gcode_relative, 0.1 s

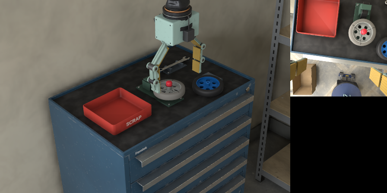R 780 238 173, 0 0 -100, 0 -100 0, 176. Camera -209 1211 1001, 65 -54 -54, -66 -75 -3

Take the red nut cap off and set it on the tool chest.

G91 G1 X-0.1 Y0.2 Z-0.2 A0.0 B0.0 C0.0 S135.9
